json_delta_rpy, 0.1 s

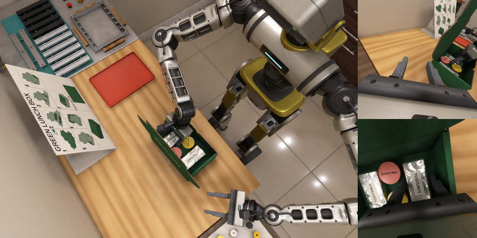R 457 -68 22, 29 2 -96, 9 -100 0, 64. L 509 229 131, 63 -68 -37, -73 -68 0, 48. Base. Camera 620 194 1038, -21 -29 -93, -81 58 0

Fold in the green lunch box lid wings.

{"right": {"position": {"x": 0.1, "y": 0.1, "z": -2.2}}, "left": {"position": {"x": 17.2, "y": -6.2, "z": -0.9}, "rotation": {"roll": -0.5, "pitch": 0.5, "yaw": -2.0}, "grip": 0.47}}
